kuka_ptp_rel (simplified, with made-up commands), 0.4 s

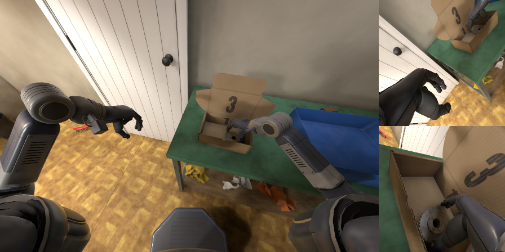R joints 70 56 -83 109 51 -70 12, 481 -231 33, 0 0 -100, 94 34 0, 95, tips 15 -7 124, 24 101 126, 7 105 125, -10 40 65, -21 39 59. L joints 68 67 -56 122 79 -93 8, 401 215 174, 0 0 -100, -82 57 0, 31, tips 15 -23 125, 24 -69 125, 7 -70 126, -10 -40 66, -22 -39 59. Torso joints 495. Base. Head 0 50. Camera 110 0 552, 64 0 -77, 0 -100 0

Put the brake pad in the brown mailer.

R: PTP_REL {A1 -2.57, A2 9.97, A3 10.17, A4 4.67, A5 11.71, A6 -8.66, A7 3.30}
R: GRIP(93.5)
R: SET_thumb({thumb_x -0.1, thumb_y -3.7, thumb_z -1.0})
R: SET_index({index_x -0.5, index_y 1.5, index_z -0.5})
R: SET_middle({middle_x 0.0, middle_y -2.0, middle_z 0.0})
R: SET_ring({ring_x 0.0, ring_y -0.1, ring_z 1.3})
R: SET_little({little_x -0.3, little_y 0.0, little_z 1.1})
L: PTP_REL {A1 -0.03, A2 0.09, A3 0.11, A4 0.02, A5 0.10, A6 -0.06, A7 0.08}
L: GRIP(31.2)
